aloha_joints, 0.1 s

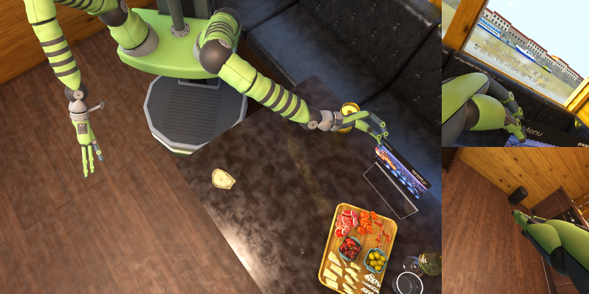R joints -14 25 -12 126 -135 16 104, 606 -223 121, 14 -23 -96, 93 36 5, 31, tips 63 122 85, 27 162 112, 4 174 119. L joints -14 55 -84 104 88 -25 41, 476 838 277, 46 81 -37, 83 -54 -15, 0, tips 15 -36 146, 23 -49 143, 6 -49 144. Torso joints 404. Camera 1044 463 1417, -37 -12 -92, -18 98 -6
[-0.245, 0.951, -1.469, 1.821, 1.542, -0.432, 0.707, 0.00, 0.015, -0.036, 0.146, 0.023, -0.049, 0.143, 0.006, -0.049, 0.144, -0.252, 0.429, -0.212, 2.193, -2.360, 0.285, 1.808, 0.26, 0.063, 0.122, 0.085, 0.027, 0.162, 0.112, 0.004, 0.174, 0.119, 0.404]

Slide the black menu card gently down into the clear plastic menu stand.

[-0.240, 0.955, -1.466, 1.819, 1.540, -0.431, 0.714, 0.00, 0.016, -0.047, 0.145, 0.022, -0.044, 0.141, 0.006, -0.044, 0.142, -0.252, 0.429, -0.212, 2.193, -2.360, 0.285, 1.808, 0.26, 0.063, 0.123, 0.085, 0.027, 0.162, 0.112, 0.004, 0.173, 0.119, 0.404]
